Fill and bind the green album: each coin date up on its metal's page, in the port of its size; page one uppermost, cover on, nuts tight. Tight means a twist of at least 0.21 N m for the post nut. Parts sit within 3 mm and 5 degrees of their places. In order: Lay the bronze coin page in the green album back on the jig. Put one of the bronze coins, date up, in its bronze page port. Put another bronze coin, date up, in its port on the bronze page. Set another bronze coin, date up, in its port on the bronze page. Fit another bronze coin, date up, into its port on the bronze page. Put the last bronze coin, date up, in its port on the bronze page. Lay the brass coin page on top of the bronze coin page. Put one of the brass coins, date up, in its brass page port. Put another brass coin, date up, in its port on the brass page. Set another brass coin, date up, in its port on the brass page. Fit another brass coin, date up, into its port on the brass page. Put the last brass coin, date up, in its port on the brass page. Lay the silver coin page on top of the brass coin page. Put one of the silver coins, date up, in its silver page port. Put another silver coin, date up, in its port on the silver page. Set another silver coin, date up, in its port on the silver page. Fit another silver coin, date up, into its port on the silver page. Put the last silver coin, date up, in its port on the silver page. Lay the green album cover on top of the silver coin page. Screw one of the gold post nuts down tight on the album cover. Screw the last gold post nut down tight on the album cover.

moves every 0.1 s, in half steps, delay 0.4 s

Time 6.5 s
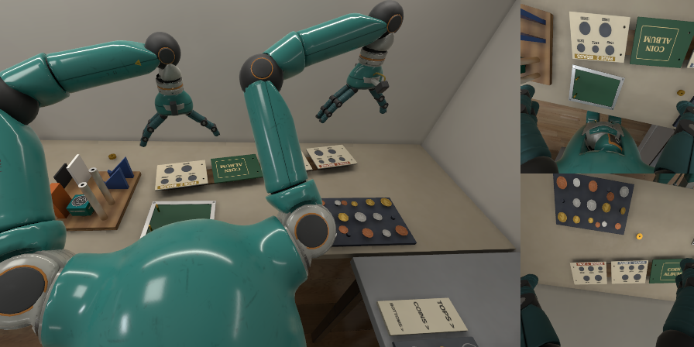C543 R571582400504600496403503476126t500403631i512596633m488596633e503549376 L449600389500600501596500526126t500597630i512405633m488404633e388556350

R563446453445526449500t500499499i500500501m500500501 L402500530t500489506i500510505m500510505
R548438458444526451500t500500501i500499501m500499501 L397500531t500481509i500516507m500516507e455514478
R531430468440528452500t500508504i500493503m500493503 L394500531t500503499i500498499m500499500e460512479
R516426478438528453500t500502502i500499500m500499500 L396500532t500508496i500493497e466514482
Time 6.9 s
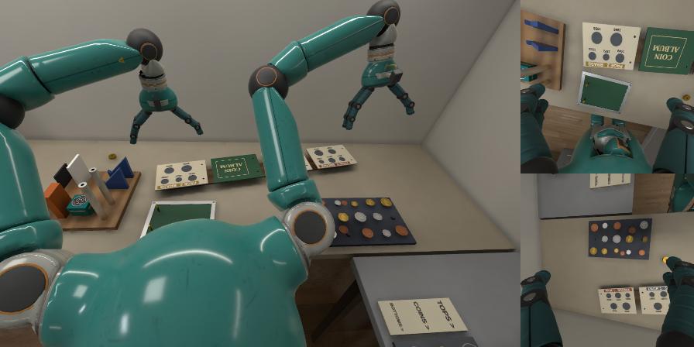C543 R587577391528590467404525487126t500413637i512586639m488586639e508556384 L437600393500600500596500526126t500591635i512411637m488411637e381558348

R501426492437528454500i500502499m500502499 L397502531m500492496
R487426503434530457500 L397502531
R475432519433532460500i500502499m500502499e546580526 L397508531t500501500
R464442531433534463500e545578519 L398514533
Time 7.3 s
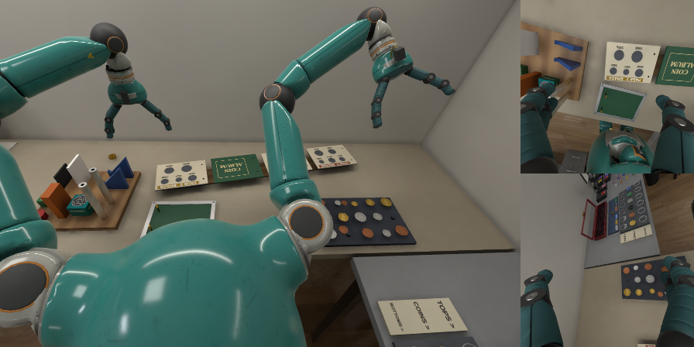C543 R596562382544553428416553488126t500417640i512582642m488582642e515570394 L415600400501600500596499526126t500582640i512419641m488419641e371561343

R454454545436538466500e554576514 L404524530
R449466555439542466500e559576507 L416538525
R447480564441546466500 L438546520
R447494570443548468500 L460552511
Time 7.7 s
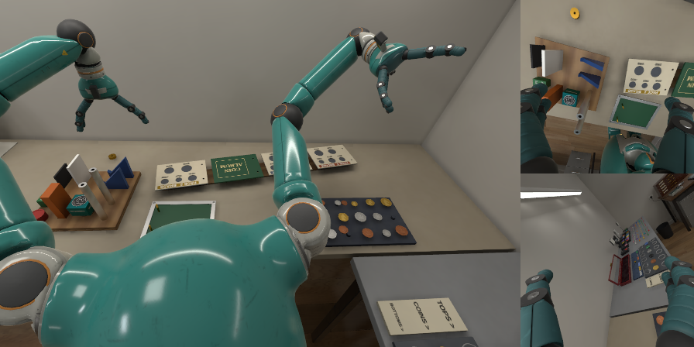C543 R592546383533500406431568475126t500414639i512585640m488585640e524587400 L392601407501600500596499526126t500589637i512413638m488413638e365565341

R447508573450554467500 L481542506
R447520573456558464500 L494530502
R448532572463560463500 L500516500
R448540569470560460500
